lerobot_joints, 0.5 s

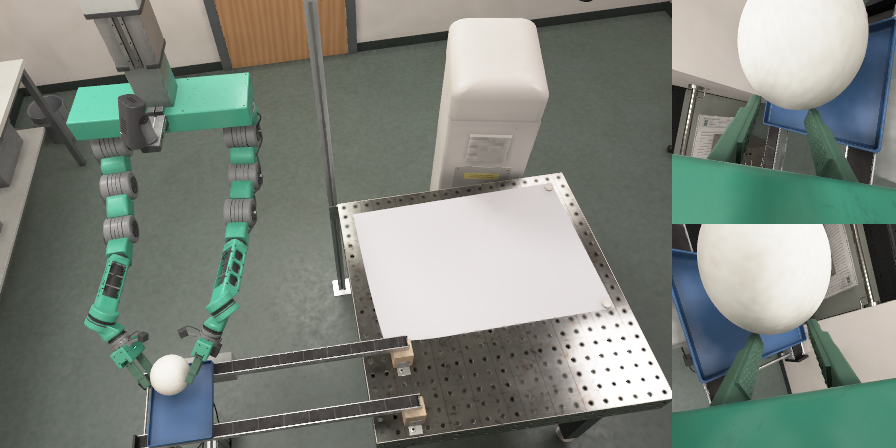R joints -5 55 3 48 50 -72 98, 811 -55 269, 63 50 -60, 69 1 73, 55. L joints -4 45 32 25 50 -67 93, 809 71 271, 63 -49 -60, -68 0 -73, 55. Torso joints 312. Base. Camera 1396 579 1828, -58 -2 -81, 6 100 -6
{"right_j1.pos": -5.3, "right_j2.pos": 54.8, "right_j3.pos": 3.0, "right_j4.pos": 48.0, "right_j5.pos": 50.0, "right_j6.pos": -71.9, "right_j7.pos": 97.9, "right_grip.pos": 53, "left_j1.pos": -4.0, "left_j2.pos": 44.9, "left_j3.pos": 31.8, "left_j4.pos": 24.6, "left_j5.pos": 50.5, "left_j6.pos": -67.3, "left_j7.pos": 92.6, "left_grip.pos": 53, "t1.pos": 312.2, "forward.pos": 0.0, "left.pos": 0.0, "turn_left.pos": 0.0}

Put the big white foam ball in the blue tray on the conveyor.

{"right_j1.pos": -5.5, "right_j2.pos": 55.1, "right_j3.pos": 1.2, "right_j4.pos": 46.2, "right_j5.pos": 49.8, "right_j6.pos": -66.5, "right_j7.pos": 93.4, "right_grip.pos": 53, "left_j1.pos": -4.3, "left_j2.pos": 45.4, "left_j3.pos": 28.7, "left_j4.pos": 24.4, "left_j5.pos": 50.6, "left_j6.pos": -62.4, "left_j7.pos": 88.3, "left_grip.pos": 53, "t1.pos": 312.3, "forward.pos": 0.1, "left.pos": -0.1, "turn_left.pos": 0.0}
